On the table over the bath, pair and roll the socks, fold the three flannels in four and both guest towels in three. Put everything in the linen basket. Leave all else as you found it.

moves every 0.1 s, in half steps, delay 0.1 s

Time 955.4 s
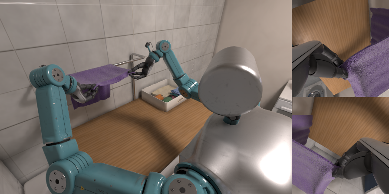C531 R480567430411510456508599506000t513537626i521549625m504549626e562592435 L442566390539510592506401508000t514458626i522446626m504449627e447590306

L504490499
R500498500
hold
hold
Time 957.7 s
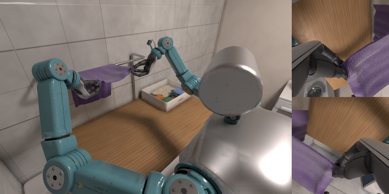C531 R482564429411509456508600503000t513537626i521549625m504549626e566590436 L446564391539509592504400509000t514458626i522446626m504449627e448588306

R506496495 B463500500
B452500500
B447500500
L500500500 B449500500
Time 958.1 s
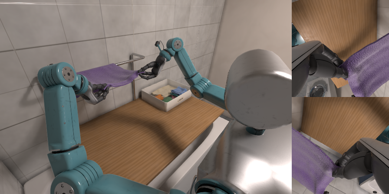C531 R497564415411509455508600504000t513537626i521549625m504549626e580590423 L460564376539509592504400508000t514458626i522446626m504449627e462588293

B457500500
B470500500
B486500500
hold
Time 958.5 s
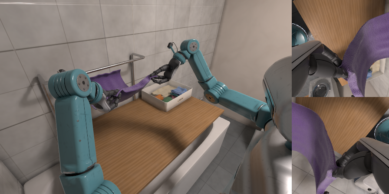C531 R508563404411509456508600504000t513537626i521549625m504549626e590590413 L471563366539509592504400508000t514458626i522446626m504449627e472588283

hold
hold
hold
hold
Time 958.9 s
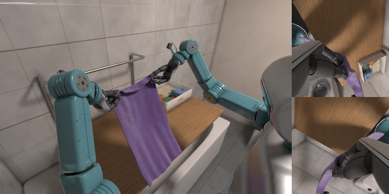C531 R507564406411509456508600504000t513537626i521549625m504549626e590590414 L470564367539509592504400508000t514458626i522446626m504449627e472588283

hold
hold
hold
hold
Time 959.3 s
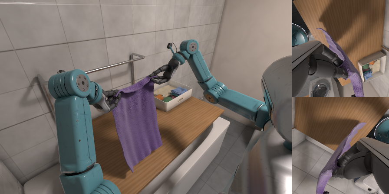C531 R507564406411509456508600504000t513537626i521549625m504549626e590590414 L470564367539509592504400508000t514458626i522446626m504449627e472588283

hold
R497500505 L497500505
R492500512500502500500 L491500511500498500500
R488500516500504500500 L488500516
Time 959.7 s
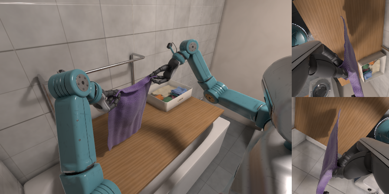C531 R506564407411509456508600504000t513537626i521549625m504549626e590590414 L469564368538509592504400509000t514458626i522446626m504449627e472588284

R485502522500504500500 L485502519500496500500
R483502523500504500500 L482502522
R483500526500504500500 L480500523501494499500
R483500526501506501500 L482500524
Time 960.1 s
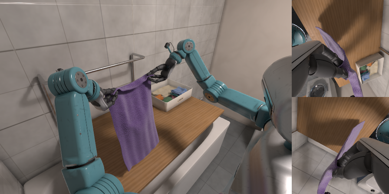C531 R502564412410509458508600503000t513537626i521549625m504549626e588587413 L466564373536509593503400508000t514458626i522446626m504449627e473586287

R483500526500506503500 L480502523500494500500
R483500526499504501500 L479502524
R483500526500504500500 L479500524501496501500
R482502524500506500500 L482500524503494500500
